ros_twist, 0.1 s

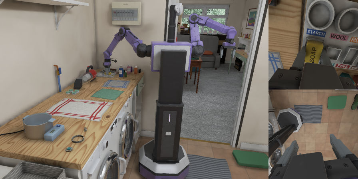R 76 -515 1210, 0 0 -100, 0 -100 0, 94. L 407 604 953, 0 1 -100, 98 -21 0, 42. Base. Camera -1710 302 1509, 94 0 -33, 1 -100 1

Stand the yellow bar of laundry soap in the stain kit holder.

right_twist: {linear: {x: 0.000, y: 0.000, z: 0.000}, angular: {x: 0.00, y: 0.00, z: 0.00}}
right_gripper: {position: 0.094}
left_twist: {linear: {x: 0.000, y: -0.008, z: -0.007}, angular: {x: 0.00, y: 0.00, z: 0.00}}
left_gripper: {position: 0.057}
cmd_vel: {linear: {x: 0.000, y: 0.000}, angular: {z: 0.00}}
